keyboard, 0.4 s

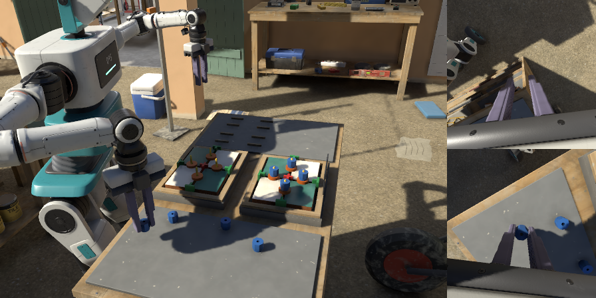R -218 598 733, 0 100 0, 82 0 58, 24. L -116 533 1563, 0 100 0, 63 0 78, 29. Camera 659, -2 48 88, 100 4 0

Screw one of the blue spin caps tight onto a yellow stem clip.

R> d40 r33 w78 q34 x24
